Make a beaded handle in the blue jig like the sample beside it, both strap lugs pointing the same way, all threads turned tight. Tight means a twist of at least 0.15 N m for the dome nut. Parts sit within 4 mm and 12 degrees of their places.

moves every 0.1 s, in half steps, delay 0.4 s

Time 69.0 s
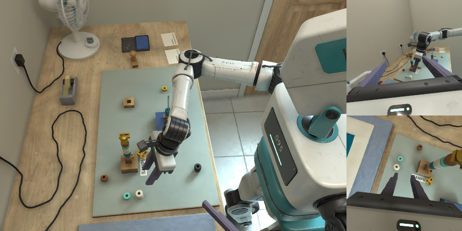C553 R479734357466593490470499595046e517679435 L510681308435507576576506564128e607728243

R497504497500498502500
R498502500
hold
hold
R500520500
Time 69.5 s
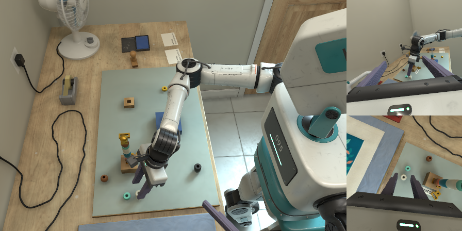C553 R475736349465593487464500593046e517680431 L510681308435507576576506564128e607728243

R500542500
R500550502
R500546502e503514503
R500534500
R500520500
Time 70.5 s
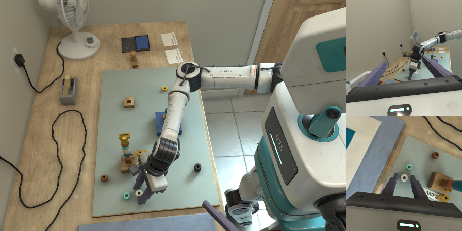C553 R475749350465593487463500593046e517685431 L510681308435507576576506564128e608728244

R500500500500500500460
R500500500500500500460
hold
R500500500500500500469
hold
R500496502500502500500
R503474514500504500500
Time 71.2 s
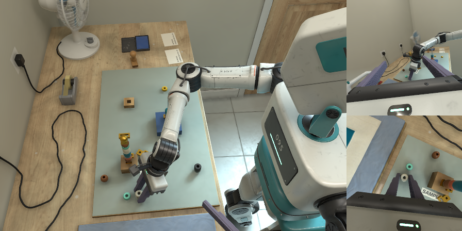C553 R475749350465593486463500593025e517685431 L510681308435507576576506564128e608728244

R509450529498504500500
R517438554500506498500
R521436573500508498500
R525438582500508500500
R528442586502510500500
R526442586501510498500
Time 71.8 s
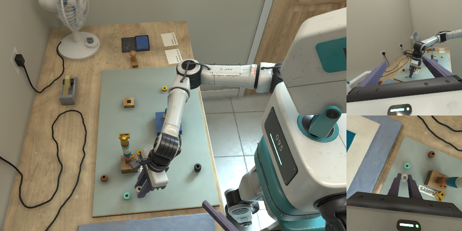C553 R477740356464593487467500594025e518681438 L510681308435507576576506564128e608728244

R526442586501510498500
R527444588501512498500
R527444588502512500500
R527442588502512500500
R527442588501512498500
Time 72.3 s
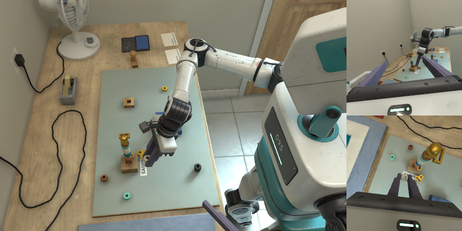C553 R483725377463592489474501597025e526674458 L510681308435507576576506564128e608728244

R528442586501512498500
R529444588500514500500e557478552
R527450588500514500500e561484551
R526460586501512498500e558494544
R520478569501508498500e549500534
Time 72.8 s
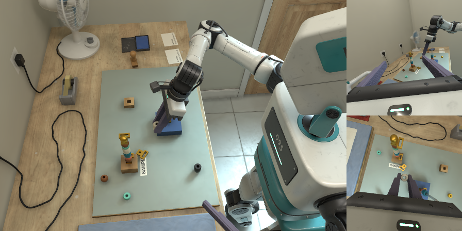C553 R491709401463593494485500599025e539668475 L510681308435507576576506564128e608728244

R513492548
R509500529502502500500
R506504515
hold
hold
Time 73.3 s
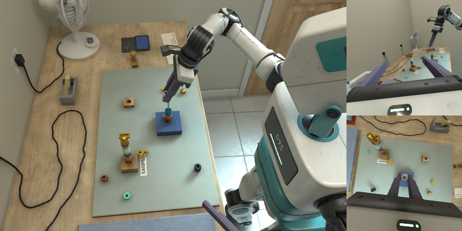C553 R498698423463593497495501600025e554667486 L510681308435507576576506564128e608728244

hold
R500514500
R500528500
R500536500
R500542500
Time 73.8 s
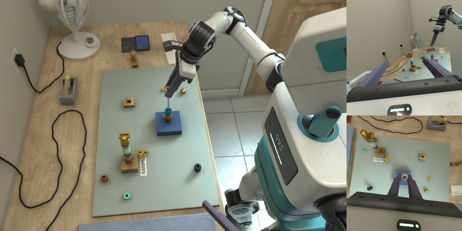C553 R499699426463593498495500600025e556667487 L510681308435507576576506564128e608728244

R500558500498500500500
R500570500
R500564500
R500548500
R500530500
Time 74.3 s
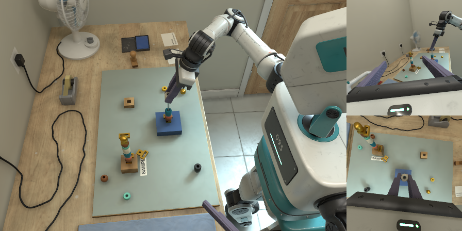C553 R499710426463593498496500600025e559671489 L510681308435507576576506564128e608728244

R502516500500500500521
R500506500
hold
hold
hold
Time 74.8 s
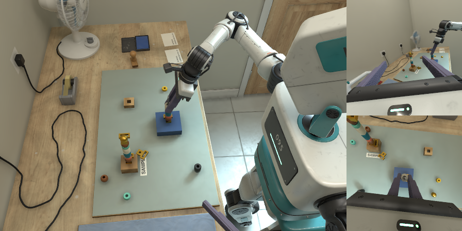C553 R499722426463593498496500600025e562674491 L510681308435507576576506564128e608728244

hold
hold
hold
R525500502
R550502503
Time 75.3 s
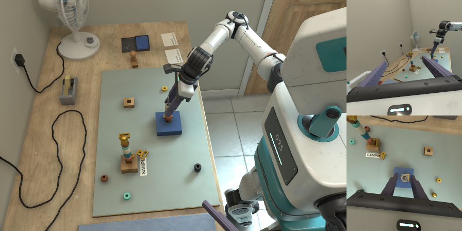C553 R499722426463593498496500600046e562674491 L510681308435507576576506564128e608728244

R557500489500498500500
R550500468500496500500
R521502440502494500500e447496475
R491502416502492500500e404496451
R468500407500494498500e390498433
R455500406500494498500e397502428
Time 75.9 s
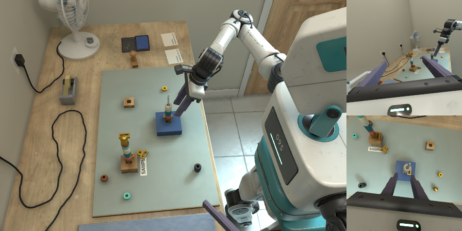C553 R510722423462593497494501600046e565673492 L510681308435507576576506564128e608728244

R448500409e410500422
R446502410498496500500e424498423
R442500411499496502500
R439500414499496502500
R437504416498496500500
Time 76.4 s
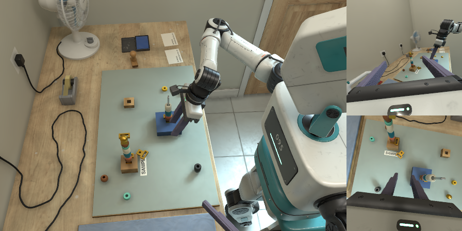C553 R500723396464593496488500599046e538673474 L510682308435507576576506564128e608728244

R435506417498496500500
R435510417500496502500
R434512419500496502500
R434520421499496502500
R434528427499496502500
